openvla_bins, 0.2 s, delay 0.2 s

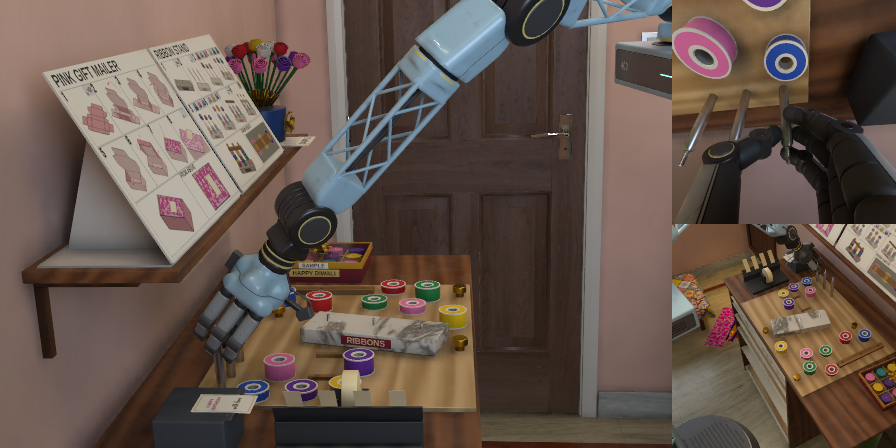R -194 197 1569, -53 77 37, -32 22 -92, 10, tips 0 -14 174, 30 7 175, 0 19 178, -30 6 175. Camera 680, -4 -97 -25

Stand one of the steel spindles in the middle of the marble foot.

132 110 127 128 128 128 0 128 127 129 128 128 129 128 128 128 128 128 129
